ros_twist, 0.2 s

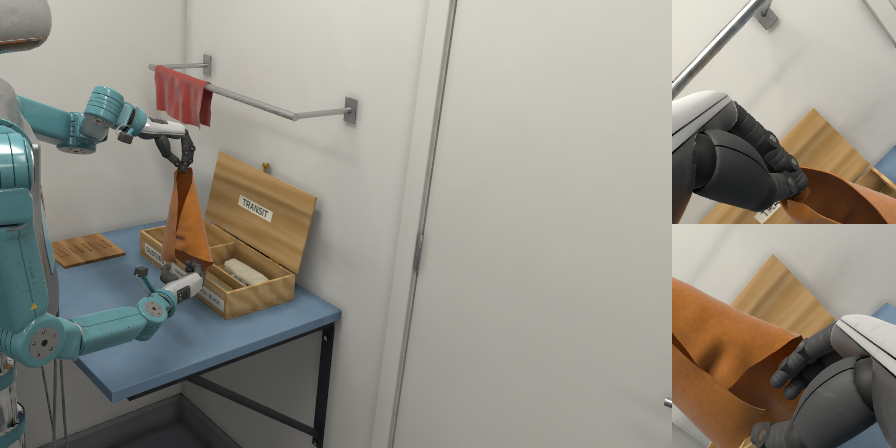R 427 78 957, 12 99 1, 99 -12 0, 34, tips 15 23 124, 21 71 125, 4 71 126. L 454 130 1184, 38 2 -92, -92 -4 -38, 0, tips 12 -45 123, 21 -43 122, 5 -53 126. Base. Camera -52 -1382 1675, 49 80 -36, 87 -49 9

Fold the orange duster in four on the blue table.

right_twist: {linear: {x: 0.007, y: 0.003, z: 0.010}, angular: {x: 0.08, y: -0.01, z: -0.12}}
right_gripper: {position: 0.034}
right_thumb: {thumb_x: 0.000, thumb_y: 0.000, thumb_z: 0.000}
right_index: {index_x: 0.000, index_y: 0.000, index_z: 0.000}
right_middle: {middle_x: 0.000, middle_y: 0.000, middle_z: 0.000}
left_twist: {linear: {x: 0.007, y: -0.023, z: 0.000}, angular: {x: 0.00, y: 0.00, z: 0.00}}
left_gripper: {position: 0.000}
left_thumb: {thumb_x: 0.000, thumb_y: 0.000, thumb_z: 0.000}
left_index: {index_x: 0.000, index_y: 0.000, index_z: 0.000}
left_middle: {middle_x: 0.000, middle_y: 0.000, middle_z: 0.000}
cmd_vel: {linear: {x: 0.000, y: 0.000}, angular: {z: 0.00}}
